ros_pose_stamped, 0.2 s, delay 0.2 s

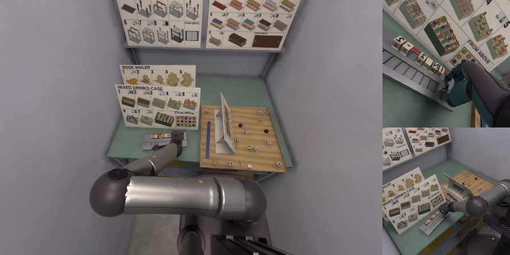R 411 275 47, 15 -2 -99, 98 12 15, 9, tips 16 30 124, 16 63 125, 6 45 63, -10 43 56, -22 42 51. Base. Head 3 57. Camera 10 160 842, 54 2 -84, 5 -100 0
pose: {position: {x: 0.4111, y: 0.2750, z: 0.0472}, orientation: {x: 0.662, y: 0.746, z: 0.043, w: 0.062}}
gripper: {position: 0.0093}
thumb: {thumb_x: 0.0161, thumb_y: 0.0298, thumb_z: 0.1240}
index: {index_x: 0.0162, index_y: 0.0632, index_z: 0.1249}
middle: {middle_x: 0.0065, middle_y: 0.0451, middle_z: 0.0625}
ring: {ring_x: -0.0098, ring_y: 0.0431, ring_z: 0.0560}
little: {little_x: -0.0219, little_y: 0.0419, little_z: 0.0506}
base: {forward: 0.0000, left: 0.0000, turn_left: 0.000}
head: {pan: 0.048, tilt: 1.001}

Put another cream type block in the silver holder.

pose: {position: {x: 0.4103, y: 0.2753, z: 0.0428}, orientation: {x: 0.666, y: 0.745, z: 0.023, w: 0.043}}
gripper: {position: 0.0000}
thumb: {thumb_x: 0.0180, thumb_y: 0.0468, thumb_z: 0.1189}
index: {index_x: 0.0180, index_y: 0.0467, index_z: 0.1194}
middle: {middle_x: 0.0065, middle_y: 0.0452, middle_z: 0.0626}
ring: {ring_x: -0.0101, ring_y: 0.0426, ring_z: 0.0559}
little: {little_x: -0.0212, little_y: 0.0410, little_z: 0.0511}
base: {forward: -0.0001, left: 0.0002, turn_left: 0.000}
